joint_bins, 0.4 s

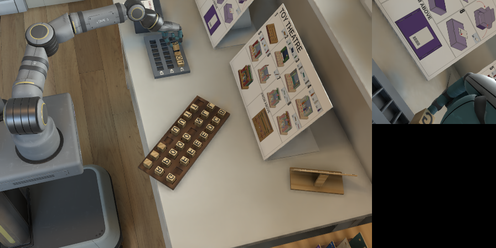R joints -81 82 -88 75 63 46 10, 576 287 60, 15 -20 -97, 99 -1 16, 9, tips 13 24 104, 13 54 105, 5 38 53. Torso joints 404. Base. Camera 290 -796 1255, 16 52 -84, 97 -26 3

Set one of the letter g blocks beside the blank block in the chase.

128 127 129 128 127 128 129 0 128 128 128 128 128 128 128 128 128 128 128 128 128
